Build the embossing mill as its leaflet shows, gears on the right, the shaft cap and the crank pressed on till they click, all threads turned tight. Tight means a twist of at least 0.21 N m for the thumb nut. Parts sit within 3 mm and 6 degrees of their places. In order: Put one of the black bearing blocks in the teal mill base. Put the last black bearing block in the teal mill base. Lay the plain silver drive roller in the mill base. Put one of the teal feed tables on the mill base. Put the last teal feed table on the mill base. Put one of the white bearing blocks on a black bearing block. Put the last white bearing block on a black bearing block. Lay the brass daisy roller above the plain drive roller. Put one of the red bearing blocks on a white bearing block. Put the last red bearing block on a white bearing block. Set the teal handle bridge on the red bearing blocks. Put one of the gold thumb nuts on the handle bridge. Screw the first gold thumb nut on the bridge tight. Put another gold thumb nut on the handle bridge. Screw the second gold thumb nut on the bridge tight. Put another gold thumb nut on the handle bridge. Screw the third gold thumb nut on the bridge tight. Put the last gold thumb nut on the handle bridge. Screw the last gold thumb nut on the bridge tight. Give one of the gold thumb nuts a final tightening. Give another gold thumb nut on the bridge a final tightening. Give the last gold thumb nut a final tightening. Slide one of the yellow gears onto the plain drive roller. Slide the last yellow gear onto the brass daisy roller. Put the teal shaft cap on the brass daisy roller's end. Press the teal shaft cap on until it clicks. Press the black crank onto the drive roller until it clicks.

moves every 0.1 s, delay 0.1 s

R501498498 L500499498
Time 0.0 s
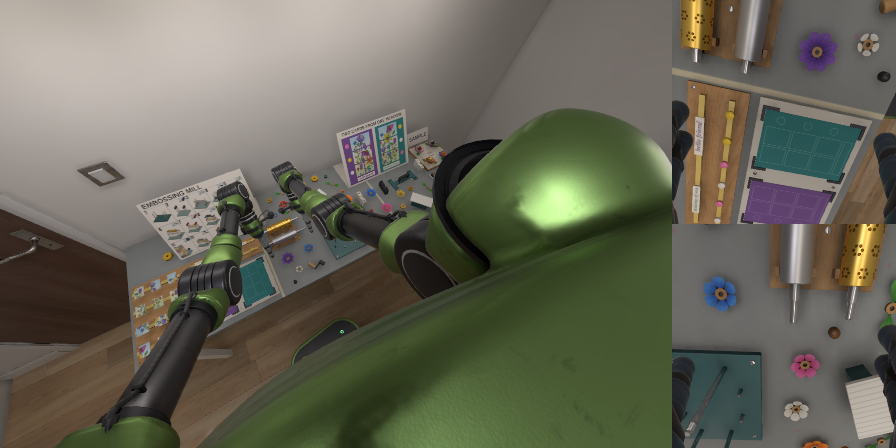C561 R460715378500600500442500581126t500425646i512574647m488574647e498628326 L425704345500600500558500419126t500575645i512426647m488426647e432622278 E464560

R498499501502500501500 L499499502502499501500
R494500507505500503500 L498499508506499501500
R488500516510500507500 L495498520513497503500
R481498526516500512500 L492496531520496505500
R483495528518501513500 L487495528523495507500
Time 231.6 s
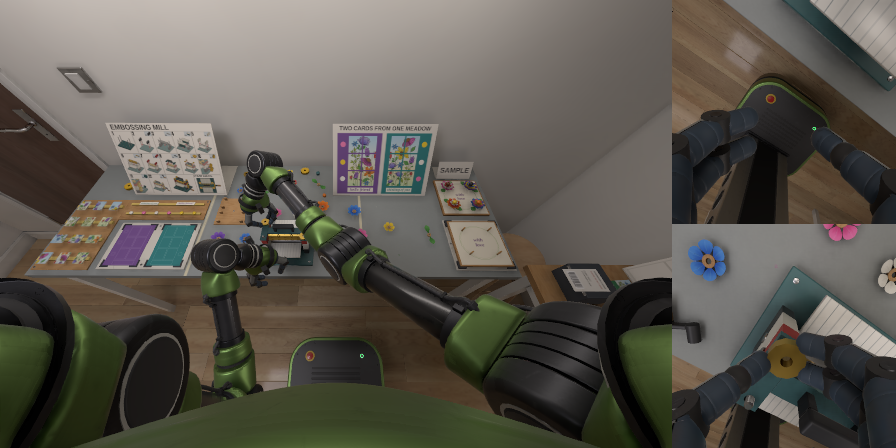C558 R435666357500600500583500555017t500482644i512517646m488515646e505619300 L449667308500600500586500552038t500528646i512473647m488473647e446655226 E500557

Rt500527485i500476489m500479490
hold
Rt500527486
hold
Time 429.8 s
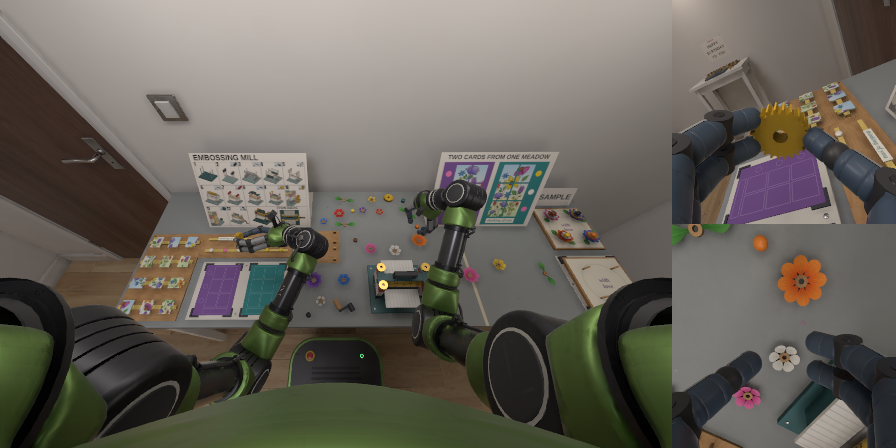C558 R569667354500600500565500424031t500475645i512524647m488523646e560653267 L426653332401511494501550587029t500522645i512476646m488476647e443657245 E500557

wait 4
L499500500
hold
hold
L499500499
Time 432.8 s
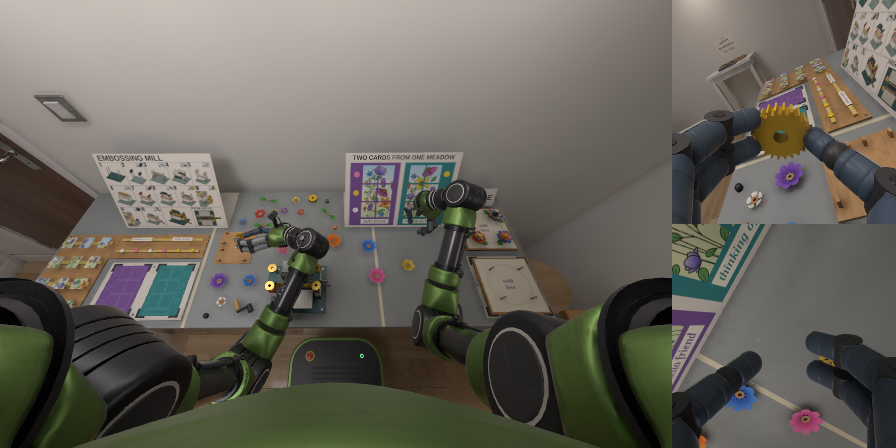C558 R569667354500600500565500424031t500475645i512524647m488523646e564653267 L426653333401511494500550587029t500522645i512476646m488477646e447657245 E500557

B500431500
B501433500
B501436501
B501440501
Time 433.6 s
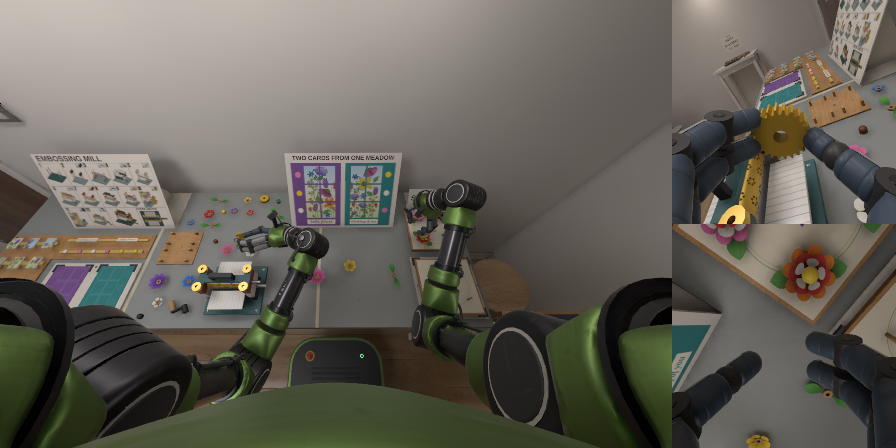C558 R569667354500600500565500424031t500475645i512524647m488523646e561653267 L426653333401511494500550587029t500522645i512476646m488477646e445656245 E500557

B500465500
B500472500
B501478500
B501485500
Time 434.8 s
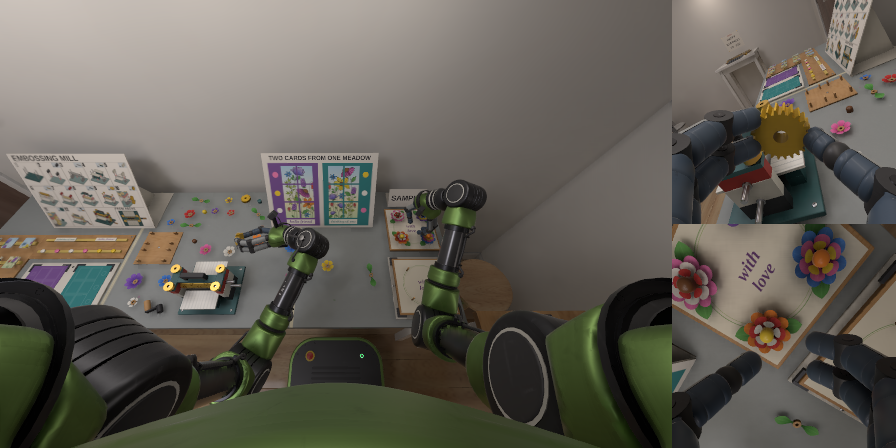C558 R569667354500600500565500424031t500475645i512524647m488523646e560653267 L426653333401511494500550587029t500523645i512477646m488477646e443656245 E500557

R499499499
hold
hold
hold
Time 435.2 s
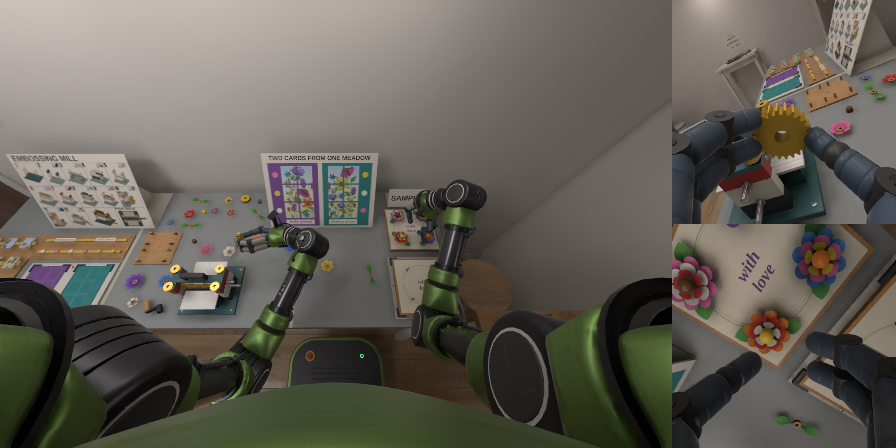C558 R569667354500600500565500424031t500475645i512524647m488523646e560653267 L426653333401511494500550587029t500523645i512477646m488477646e444657245 E500557

L499505493
L498514484
L497535469
L495555455
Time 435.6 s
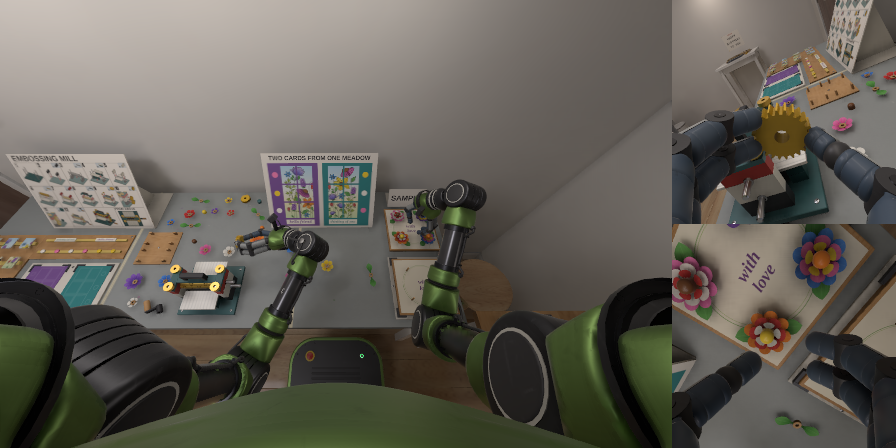C558 R569667354500600500565500424031t500475645i512524647m488523646e560653267 L426657328401511494500550587029t500523645i512477646m488477646e441656241 E500557

L494572446
L493577444
L494567453
L495550466500499500500
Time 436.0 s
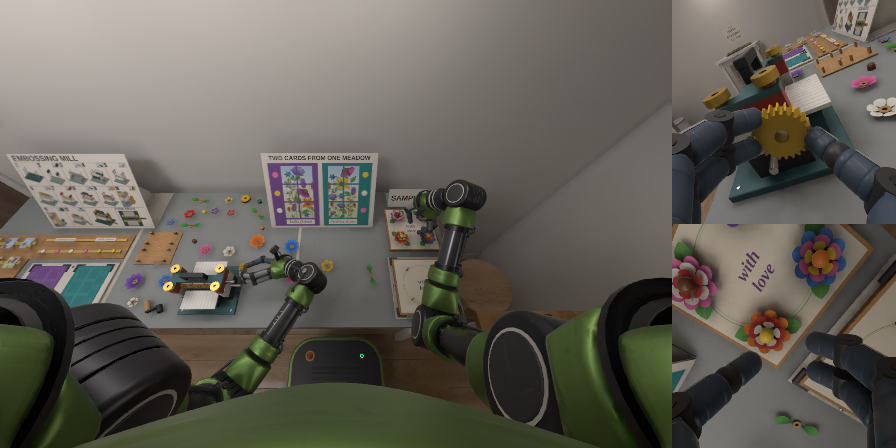C558 R569667354500600500565500424031t500475645i512524647m488523646e560653268 L424681312401510495500550587029t500523645i512477646m488477646e433655228 E500557

L497529480
hold
hold
hold
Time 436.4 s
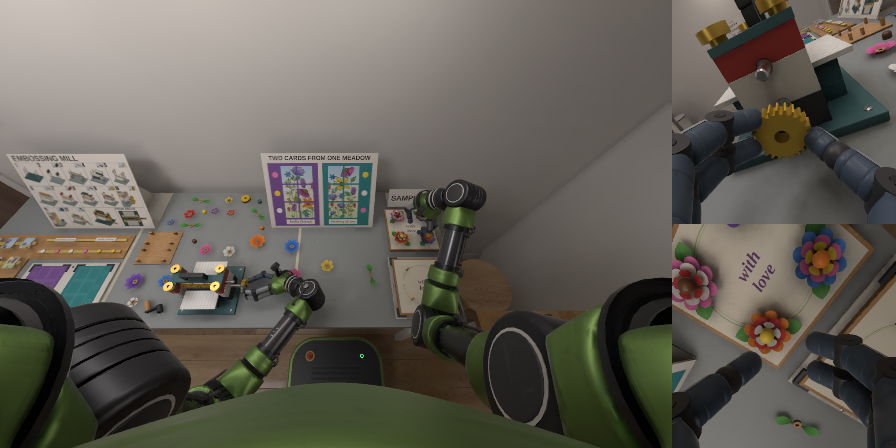C558 R569667354500600500565500424031t500475645i512524647m488523646e560653268 L423688307401510494500550587029t500523645i512477646m488477646e431654226 E500557

hold
L498499500
L495499501500501499500
L492499501t500484495m500514496
L491500500
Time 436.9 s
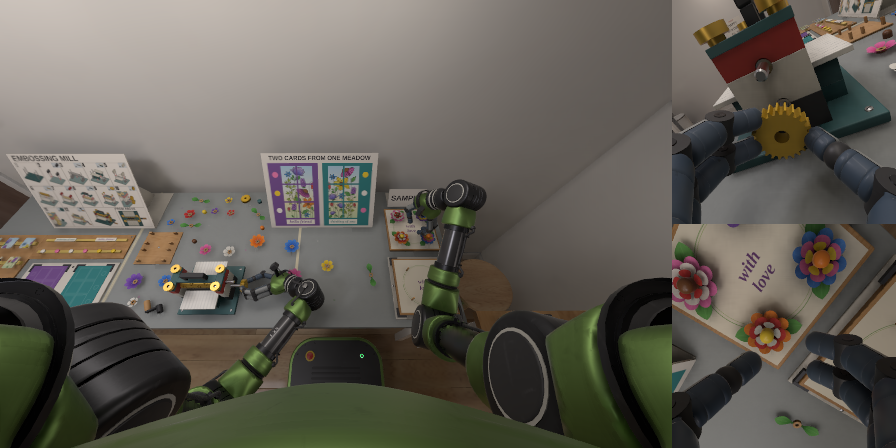C558 R569667354500600500565500424031t500475645i512524647m488523646e560653268 L422688307401511494501550587029t500523645i512477646m488477646e431654225 E500557

L491500499
L493500499
L495499499
hold
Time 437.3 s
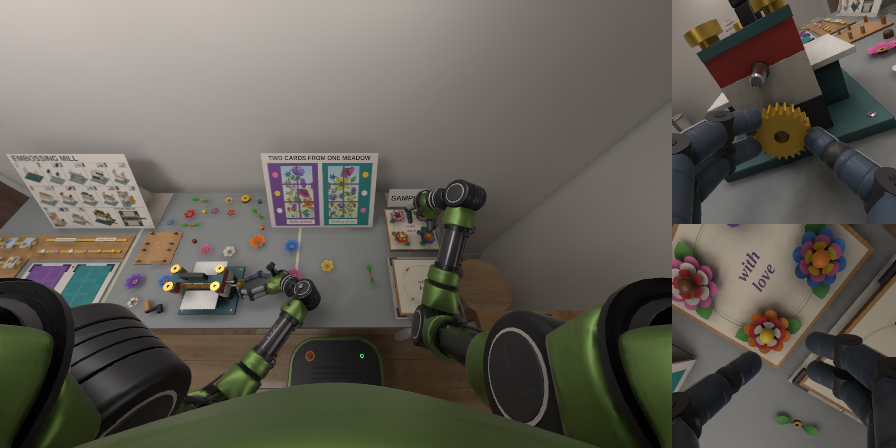C558 R569667354500600500565500424031t500475645i512524647m488523646e560653268 L420688307401511494501550587029t500523645i512477646m488477646e431654224 E500557

hold
hold
L494500499500500501500
L488500499
L484500499
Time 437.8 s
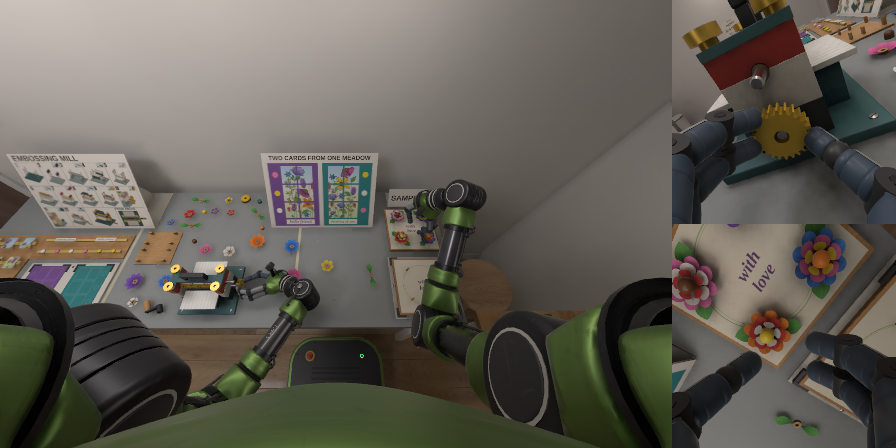C558 R569667354500600500565500424031t500475645i512524647m488523646e560653268 L419688307401511494501550587029t500523645i512477646m488477646e431654223 E500557

L484500499
L489500499
L494500499
hold
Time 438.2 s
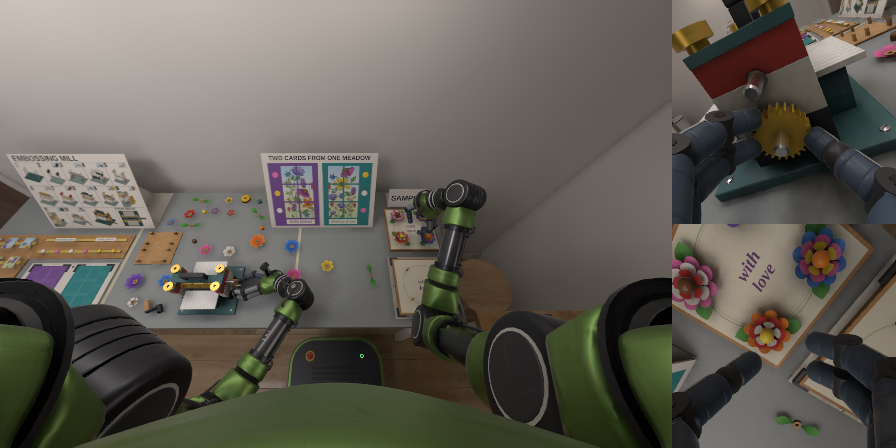C558 R569667354500600500565500424031t500475645i512524647m488523646e560653268 L414688307401510494500550587029t500523645i512477646m488477646e431653221 E500557

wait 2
Lt500492497i500506498m500507498
Lt500499500i500501500m500501500
Lt500502500i500499500m500499500
Lt500503500i500497500m500497500
Lt500503500i500496500m500496500
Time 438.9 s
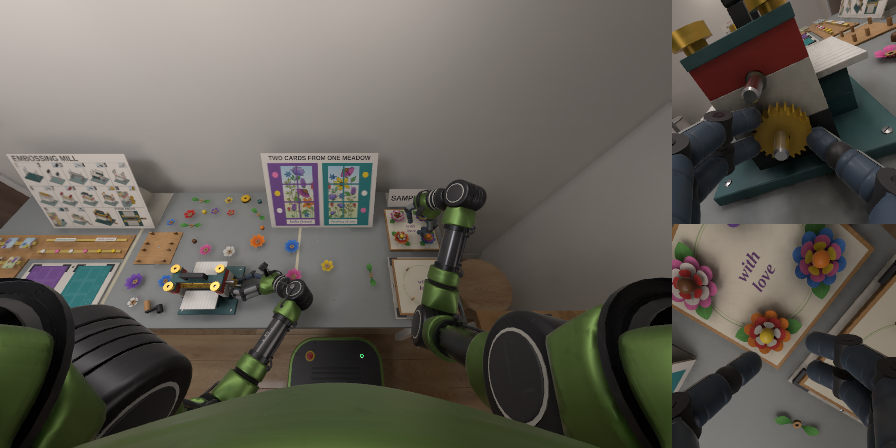C558 R569667354500600500565500424031t500475645i512524647m488523646e560653268 L414688307401510494500550587034t500526646i512475646m488476646e431653221 E500557

Lt500506500i500494500m500494500
Lt500505500
Li500498501
Li500499501
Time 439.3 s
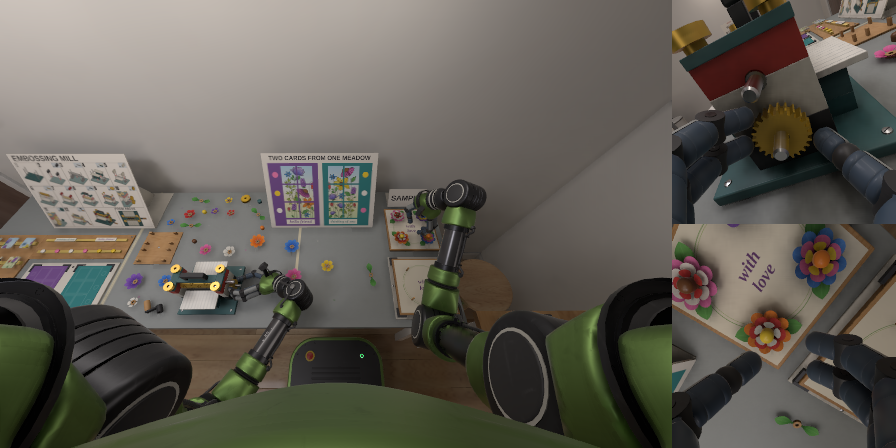C558 R569667354500600500565500424031t500475645i512524647m488523646e560653268 L414688307401510494500550587045t500532645i512470647m488470646e431653220 E500557

hold
L503499499
L509499499
L517493501498500500500
L524483505495502499500
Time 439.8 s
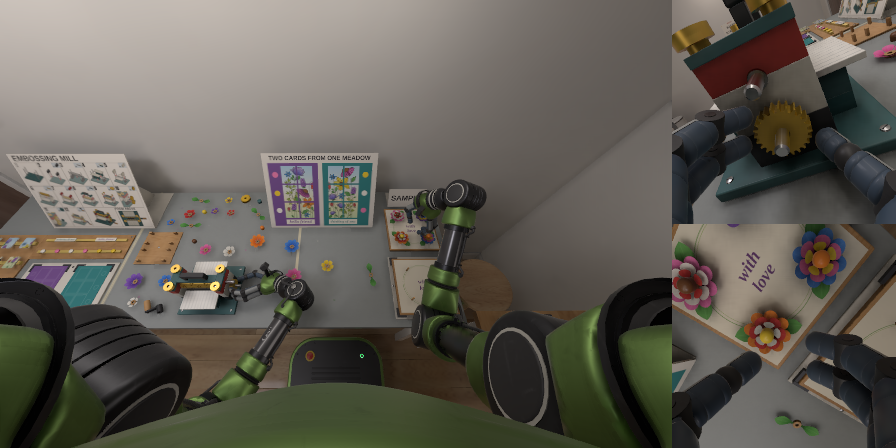C558 R569667354500600500565500424031t500475645i512524647m488523646e560653268 L416688307401510494500550586045t500532645i512470647m488470646e431653222 E500557

L523467511488505496500
L514452518480509494500
L502450524474513493500t500504500i500495500m500495500
L494462529471518494500
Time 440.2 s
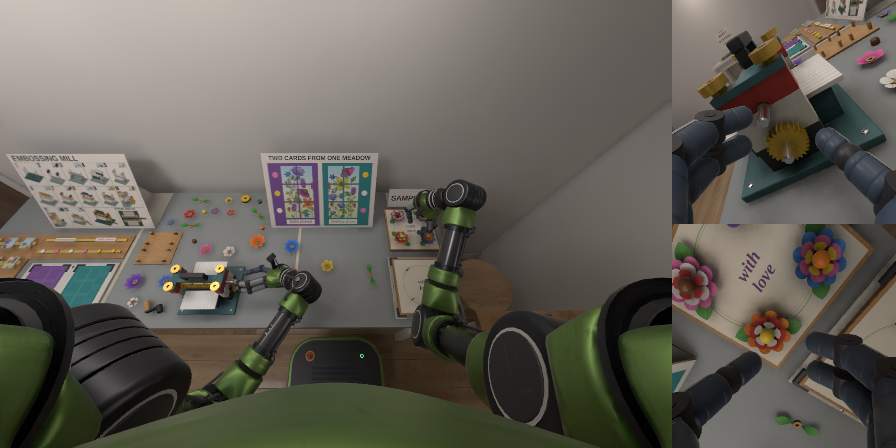C558 R569667354500600500565500424031t500475645i512524647m488523646e560653268 L422675313401515500510565575046t500532645i512469647m488469646e432654224 E500557

L490478532470522496500t500504500i500496500m500496500
L489491534470525499500
L489496534471527503500
L489499534472527506500
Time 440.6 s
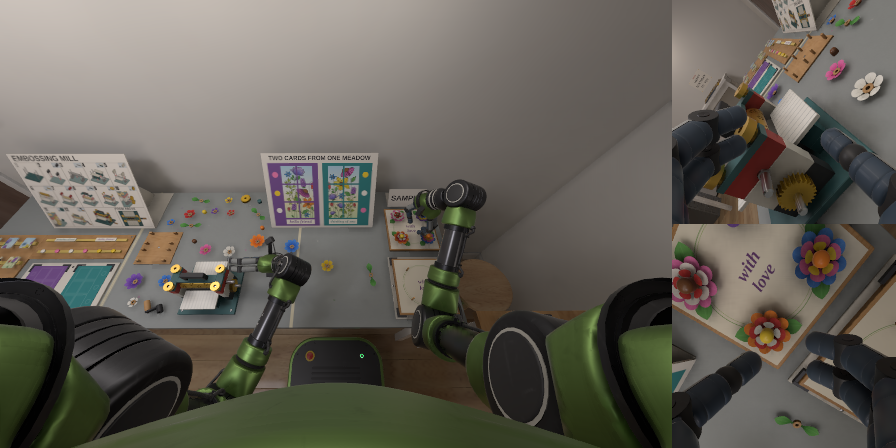C558 R569667354500600500565500424031t500475645i512524647m488523646e560653268 L419670324404521520528586543053t500536645i512466647m488465646e436655226 E500557

L489499534473527509500
L488500534473526511500
L488500534471525512500
L488500534469523513500
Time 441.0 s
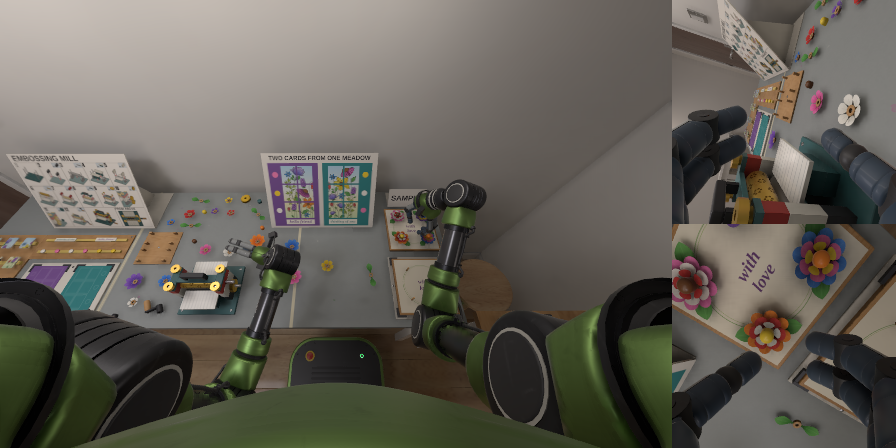C558 R569667354500600500565500424031t500475645i512524647m488523646e560653268 L414670338412520543523597501054t500536645i512465647m488465646e439655229 E500557

L488499535466522513500
L489499535463521513500
L489499535461520513500
L489499535460520513500
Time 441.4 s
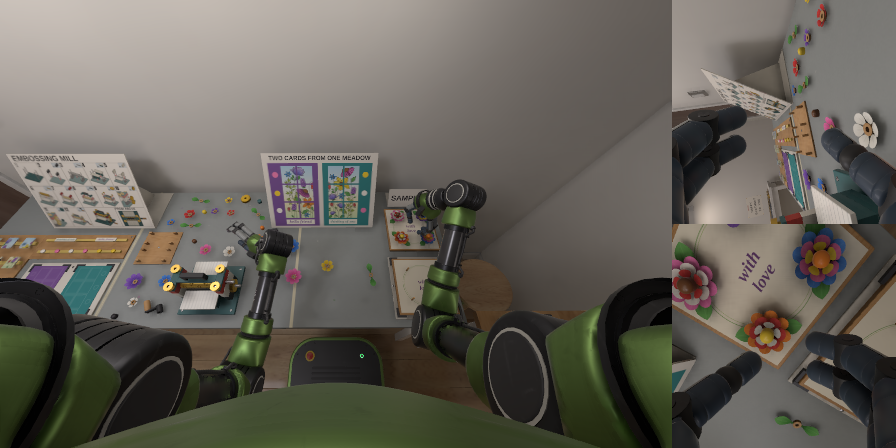C558 R569667354500600500565500424031t500475645i512524647m488523646e560653267 L411670349420528553503591458054t500536645i512465647m488465646e442657241 E500557

L488498535461521513500
L488498535461522513500
L488498534462523514500
L488499534463525515500
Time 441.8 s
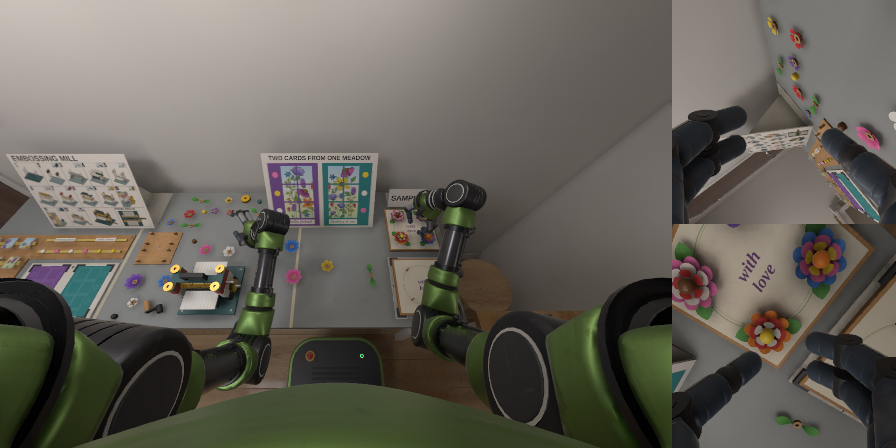C558 R569667354500600500565500424031t500475645i512524647m488523646e560653267 L407670361429540558476563426054t500536645i512465647m488465646e444655256 E500557

L488499534464527514500
L488498535463528513500
L488498535461529512500
L488498536458531510500
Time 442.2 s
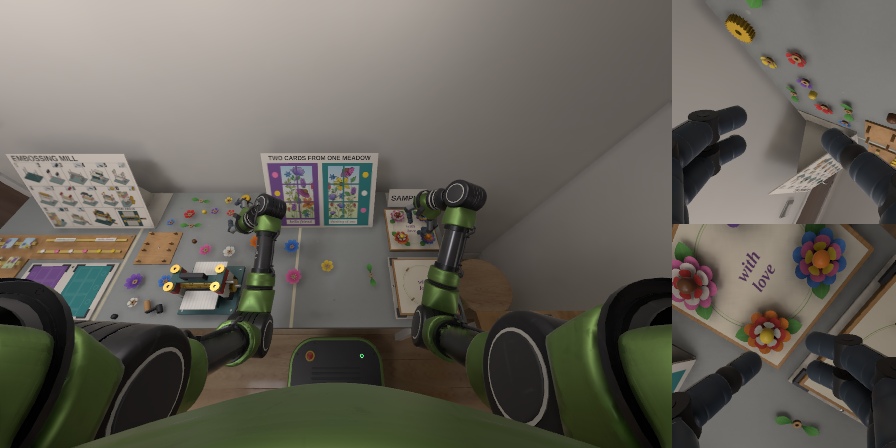C558 R569667354500600500565500424031t500475645i512524647m488523646e560653267 L404670373441556558444523421054t500536645i512465647m488465646e444653269 E500557

L488498536456533508500
L488497536454535505500
L487496536453537501500
L487496536454540498500
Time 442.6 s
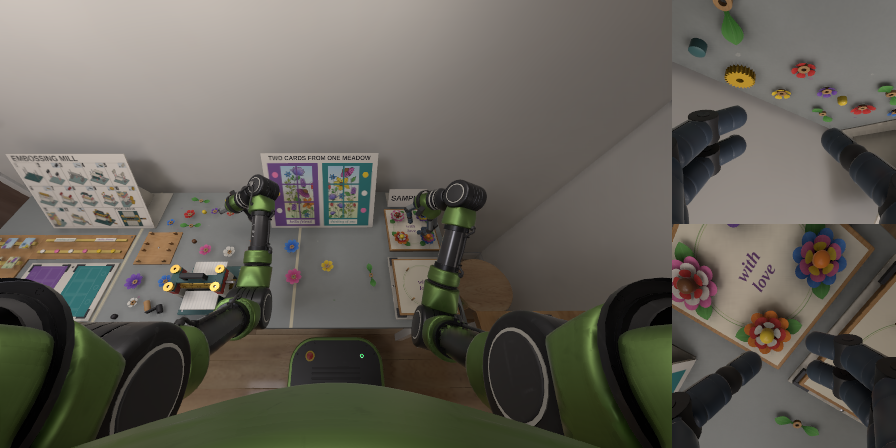C558 R569667354500600500565500424031t500475645i512524647m488523646e560653267 L400670386458580542416484448054t500536645i512465647m488465646e442647284 E500557

L486497537457543495500
L487498537460545492500
L486507536464547490500
L487523536470548488500
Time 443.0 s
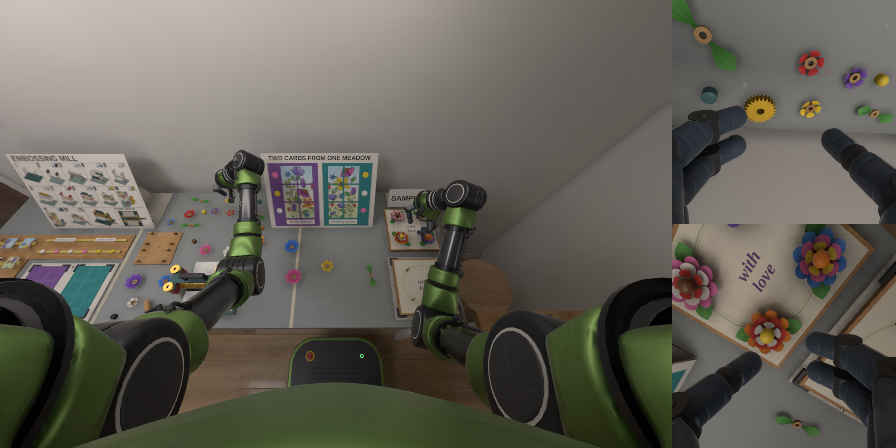C558 R569667353500600500565500424031t500475645i512524647m488523646e560653267 L397671396479596519402479497054t500536645i512465647m488465646e436636301 E500557

L488536532477545487500
L491540527484538487500
L494532518490527489500
L497519510495516493500
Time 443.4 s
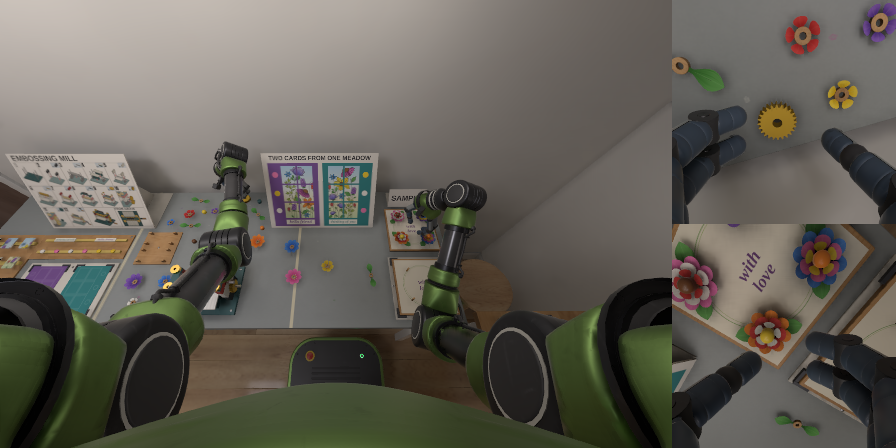C558 R569667353500600500565500424031t500475645i512524647m488523646e560653267 L394683405497600501410497544054t500536645i512465647m488465646e428624312 E500557

L499508504499508496500
L500502500
hold
hold
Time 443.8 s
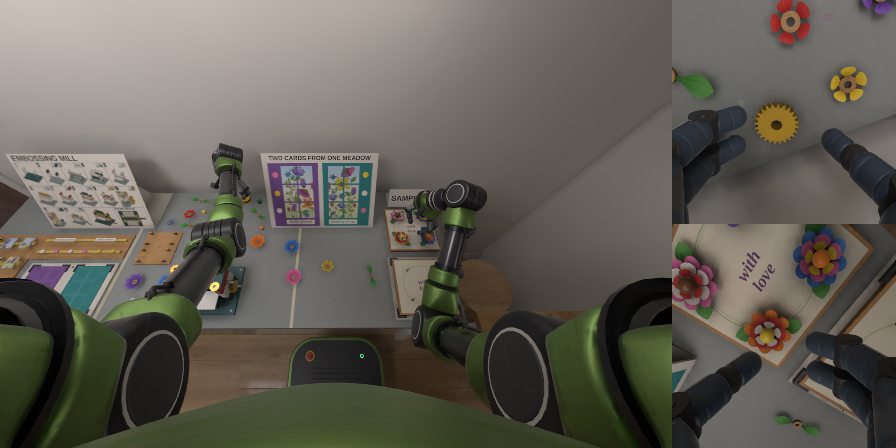C558 R569667353500600500565500424031t500475645i512524647m488523646e560653267 L393685407501600499413501550054t500536645i512465647m488465646e427622314 E500557

hold
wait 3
L501498498
hold
hold
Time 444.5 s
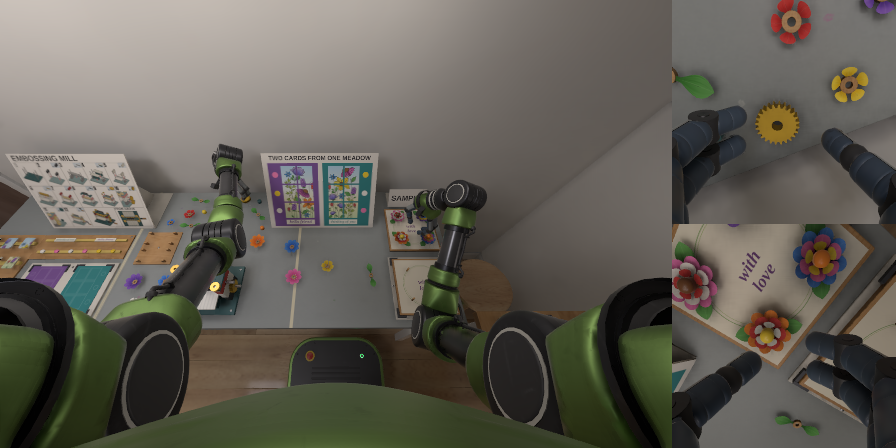C558 R569667353500600500565500424031t500475645i512524647m488523646e560653267 L394685407501600500413501550054t500536645i512465647m488465646e427622313 E500557

L501499499
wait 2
L504501503500500501500
L507505506
L508512506
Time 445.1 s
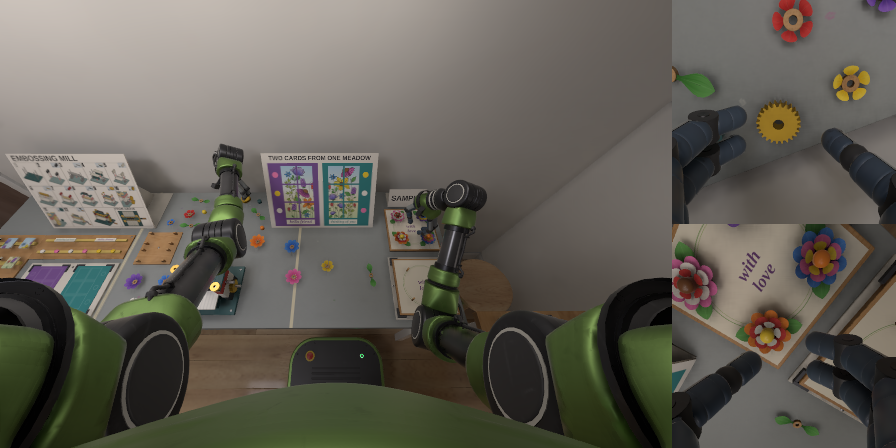C558 R569667353500600500565500424031t500475645i512524647m488523646e560653267 L395686408500600500413500550054t500536645i512465647m488465646e428621314 E500557

L506518504
L504521502
L502522500
L501518499
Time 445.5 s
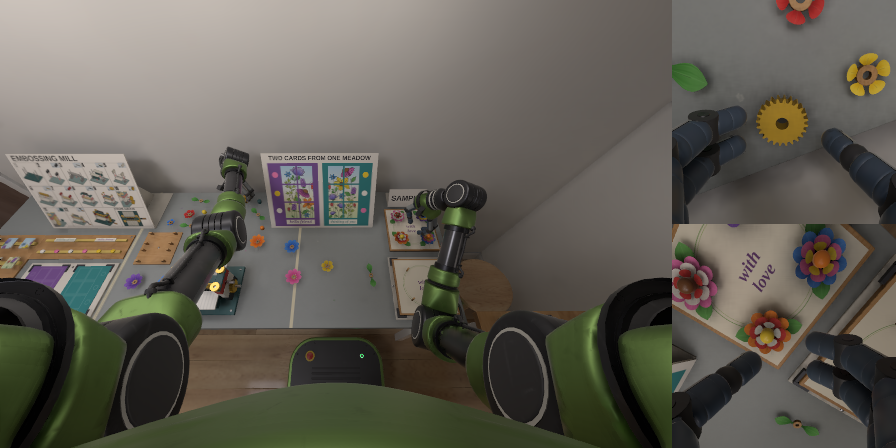C558 R569667353500600500565500424031t500475645i512524647m488523646e560653267 L396692409500600499413500550054t500536645i512465647m488465646e428617317 E500557

L500512498
L500506498
hold
hold
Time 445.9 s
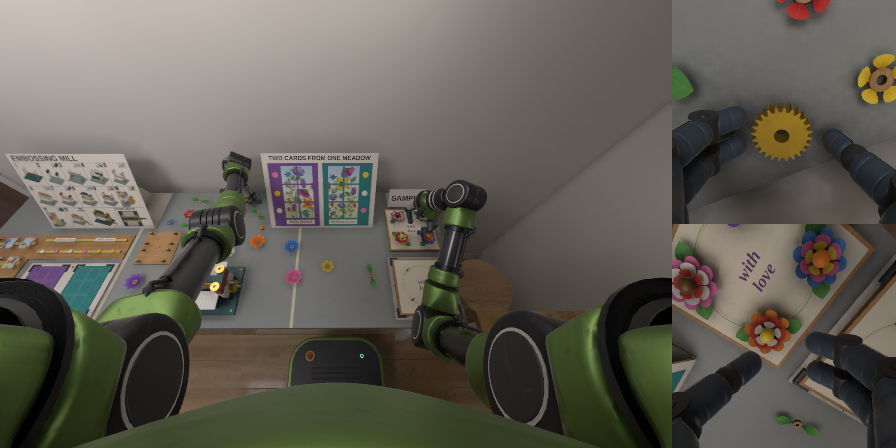C558 R569667353500600500565500424031t500475645i512524647m488523646e560653267 L396696409500600500413500550054t500536645i512465647m488465646e428615319 E500557

Lt500496500i500504500m500504500
Lt500488500i500512500m500512500
Lt500488500i500512500
Lt500488500i500512500m500512500
Lt500497499i500503499m500502500
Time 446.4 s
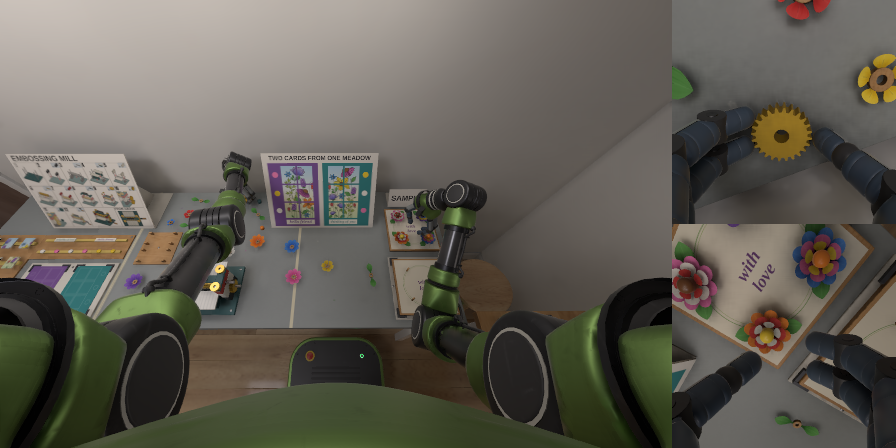C558 R569667353500600500565500424031t500475645i512524647m488523646e560653267 L396696409500600500413500550034t500526646i512475647m488475646e427615319 E500557

Lt500491497i500507498m500506498
Lt500485494i500512496m500510496
Lt500483494i500513496m500512496
Li500514496m500513497
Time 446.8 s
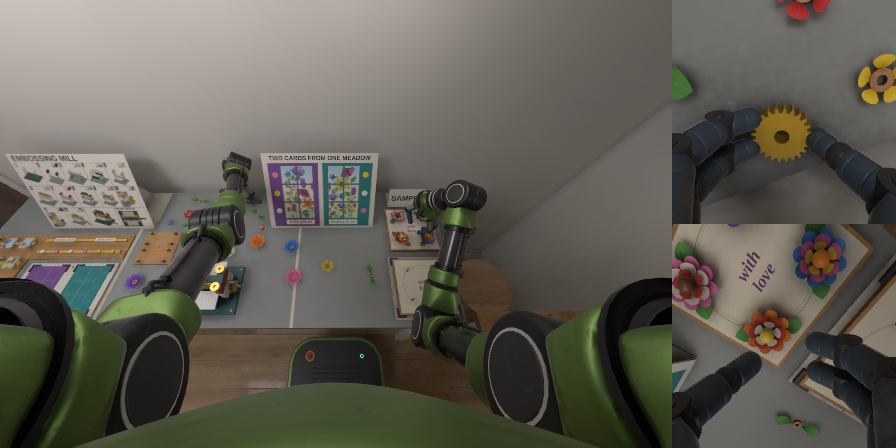C558 R569667353500600500565500424031t500475645i512524647m488523646e560653267 L396696409500600500413500550030t500523644i512476646m488477646e427615319 E500557

hold
Lm500513496
hold
hold
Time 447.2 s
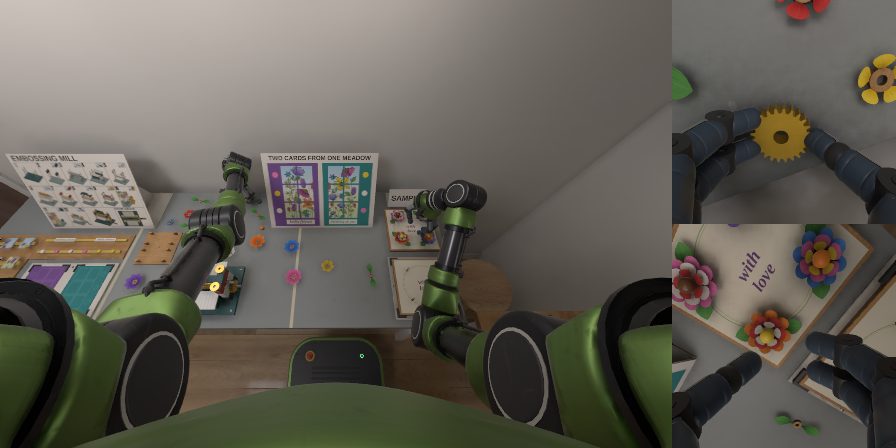C558 R569667353500600500565500424031t500475645i512524647m488523646e560653267 L396696409500600500413500550029t500523644i512476646m488477646e427615319 E500557

L501491498
L501484498
L501476497
L500474495
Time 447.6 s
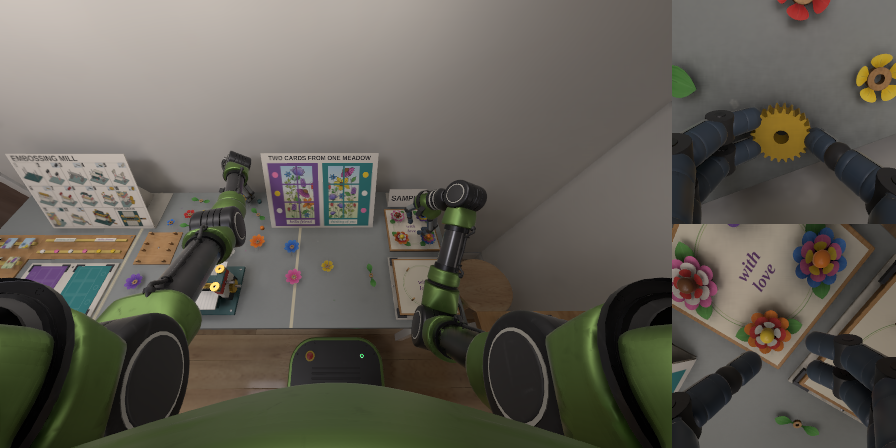C558 R569667353500600500565500424031t500475645i512524647m488523646e560653267 L396692409500600500413500550029t500523644i512476646m488477646e428618317 E500557

L500480488
L500488479500501501500
L503494466500503505500
L508495453500506510500
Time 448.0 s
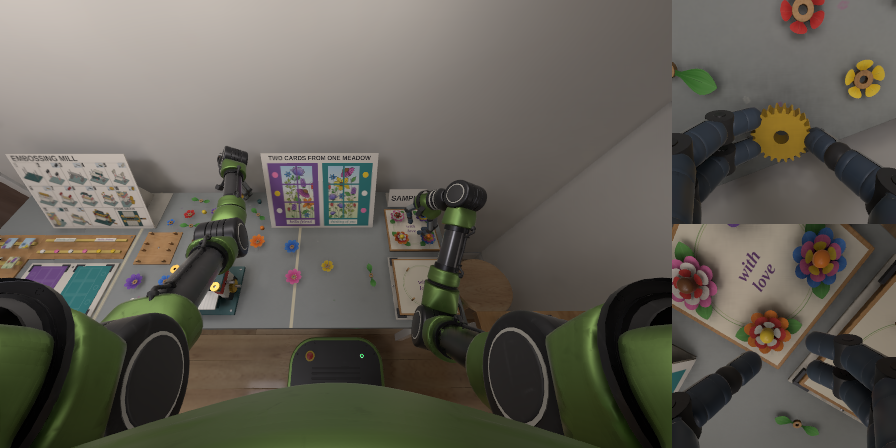C558 R569667353500600500565500424031t500475645i512524647m488523646e560653267 L396687405499600500414499550029t500523644i512476646m488477646e429627310 E500557

L515493440499511519500
L521490429497515527500
L526489422494519534500
L528488417491521539500
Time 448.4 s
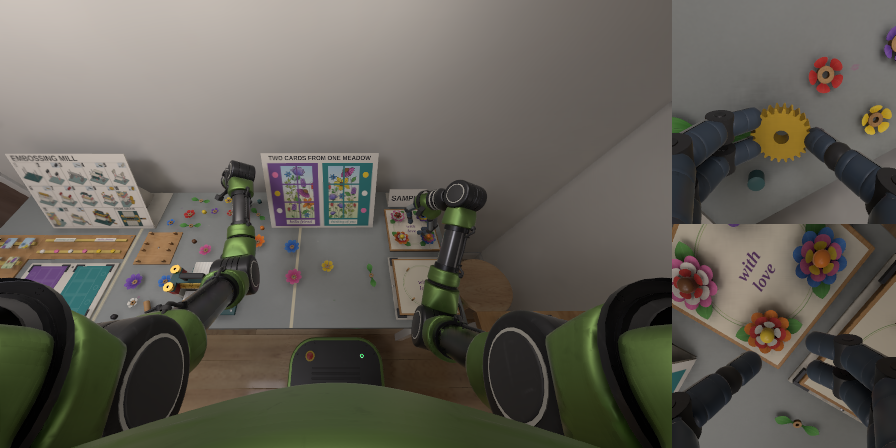C558 R569667353500600500565500424031t500475645i512524647m488523646e560653267 L400685386478598500423482561029t500523644i512476646m488477646e438646286 E500557

L529488415489521541500
L529488414486520542500
L528489415484519542500
L528491415482517542500
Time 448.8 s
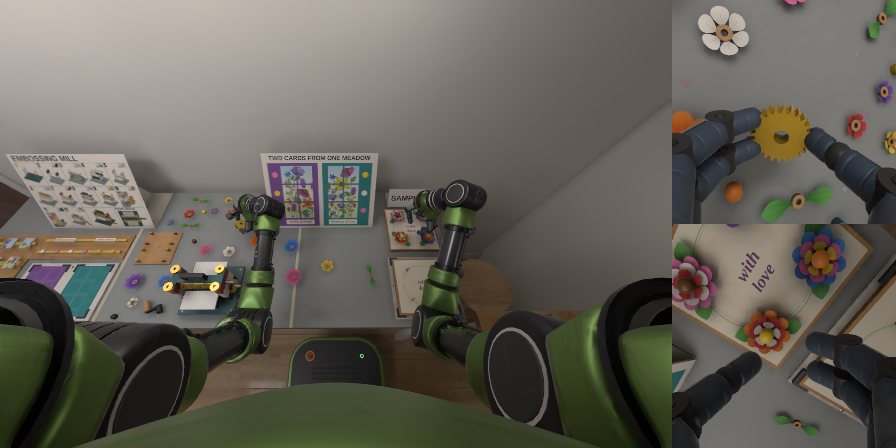C558 R569667354500600500565500424031t500475645i512524647m488523646e560653267 L409681359437578500453462580029t500523644i512476646m488477646e444656256 E500557

L527493415480515542500
L527496415479512542500
L526499416478509541500
L525501420478507540500
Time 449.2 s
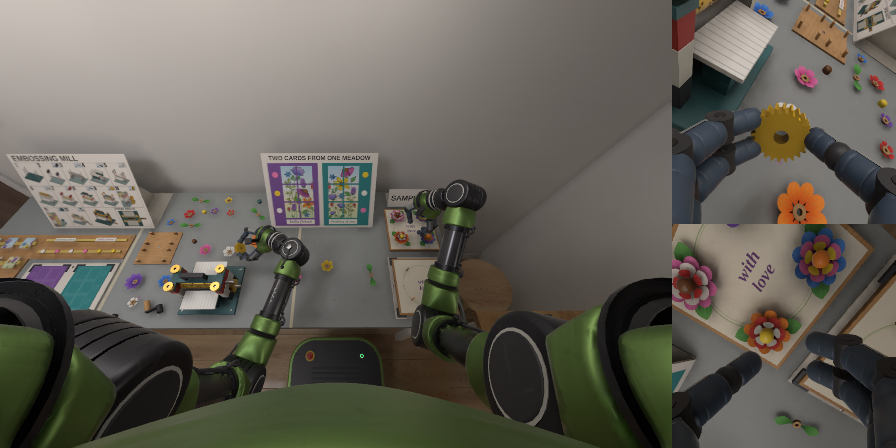C558 R569667354500600500565500424031t500475645i512524647m488523646e560653268 L418678328407536500488469594029t500523644i512476646m488477646e438656233 E500557

L521502432480504534500
L516502447484502527500
L510502466490500517500
L505501481495500510500
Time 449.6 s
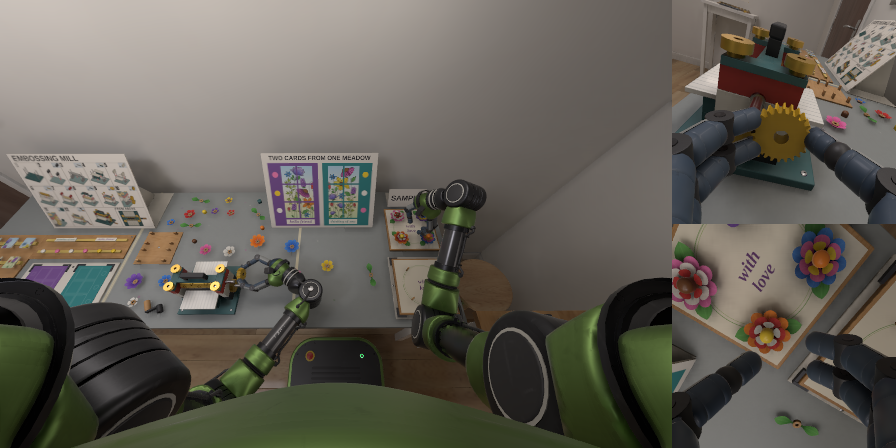C558 R569667354500600500565500424031t500475645i512524647m488523646e560653268 L424678310400505501500484599029t500523644i512476646m488477646e429654226 E500557

hold
hold
hold
hold
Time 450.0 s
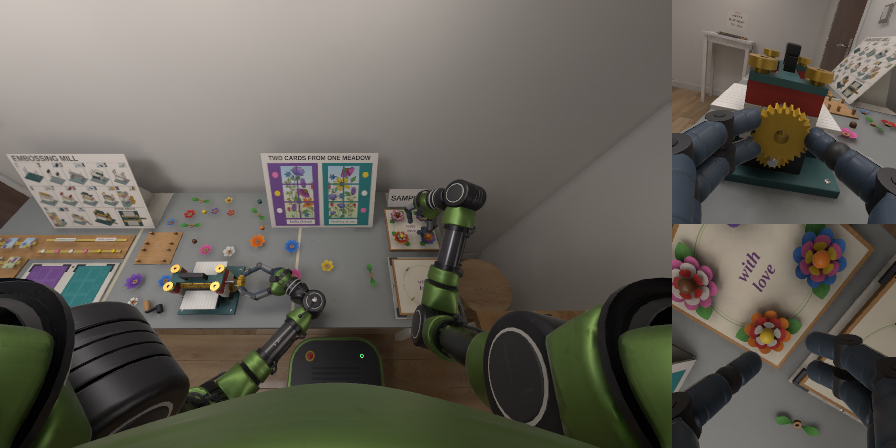C558 R569667354500600500565500424031t500475645i512524647m488523646e560653268 L424678307400499500500487599029t500523644i512476646m488477646e428654225 E500557

hold
hold
L500501500
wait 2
L499500499
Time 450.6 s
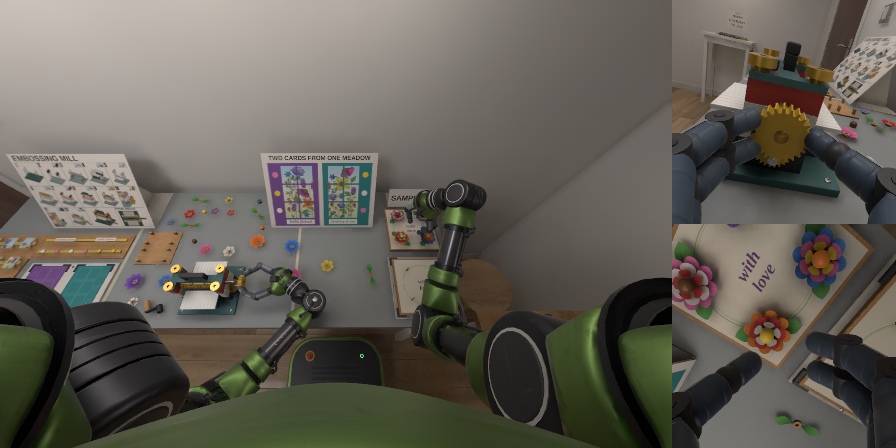C558 R569667354500600500565500424031t500475645i512524647m488523646e560653268 L424678307400499500500487599029t500523644i512476646m488477646e429654226 E500557

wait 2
L500500499500499500500t500486496
L500500500500498499500
L499500500500496499500
L496499500500496499500
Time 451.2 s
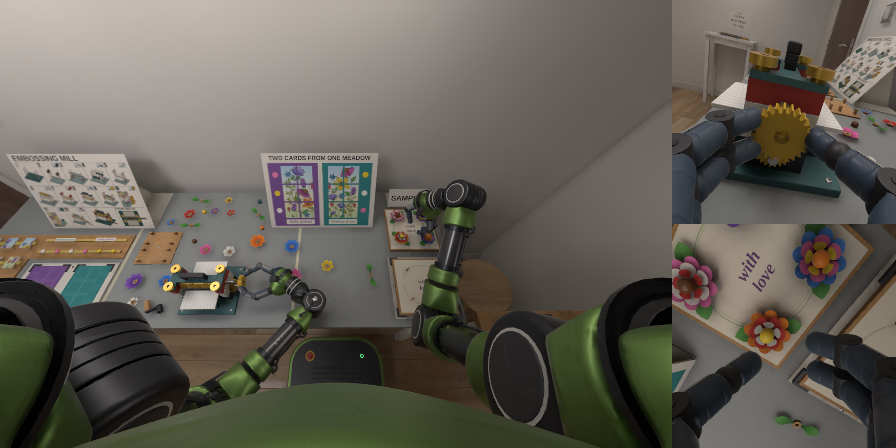C558 R569667354500600500565500424031t500475645i512524647m488523646e560653268 L424678307400500498498487599029t500523645i512477646m488477646e429654226 E500557

L492499499
L488499499500498500500
L489500499
hold
